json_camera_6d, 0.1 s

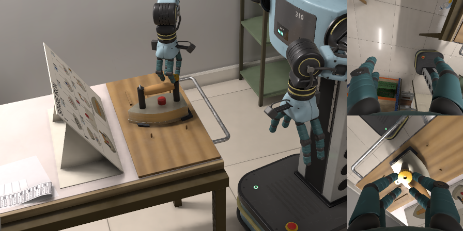R -12 -132 1683, 6 80 60, -34 58 -74, 25, tips 18 -20 131, 19 21 131, -19 16 131, -19 -16 131. L 285 58 1194, 6 80 60, -44 -52 73, 112, tips 19 66 131, 19 -66 131, -19 -66 131, -19 66 131. Base. Camera 1057, -6 -80 -60
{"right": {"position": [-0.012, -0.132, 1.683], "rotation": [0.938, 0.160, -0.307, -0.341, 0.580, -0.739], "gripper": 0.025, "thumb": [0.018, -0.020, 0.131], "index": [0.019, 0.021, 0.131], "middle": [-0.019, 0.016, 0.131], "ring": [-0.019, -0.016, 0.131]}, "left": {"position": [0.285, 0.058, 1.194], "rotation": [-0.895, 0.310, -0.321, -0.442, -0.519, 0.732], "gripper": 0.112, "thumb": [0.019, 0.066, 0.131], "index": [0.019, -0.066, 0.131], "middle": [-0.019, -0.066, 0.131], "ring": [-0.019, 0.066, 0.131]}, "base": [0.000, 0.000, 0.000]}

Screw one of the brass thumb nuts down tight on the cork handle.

{"right": {"position": [-0.012, -0.132, 1.683], "rotation": [0.937, 0.162, -0.310, -0.345, 0.581, -0.738], "gripper": 0.007, "thumb": [0.018, -0.012, 0.129], "index": [0.019, 0.009, 0.127], "middle": [-0.019, 0.006, 0.127], "ring": [-0.019, -0.006, 0.127]}, "left": {"position": [0.285, 0.058, 1.194], "rotation": [-0.895, 0.310, -0.320, -0.442, -0.519, 0.731], "gripper": 0.112, "thumb": [0.019, 0.066, 0.131], "index": [0.019, -0.066, 0.131], "middle": [-0.019, -0.066, 0.131], "ring": [-0.019, 0.066, 0.131]}, "base": [0.000, 0.000, 0.000]}
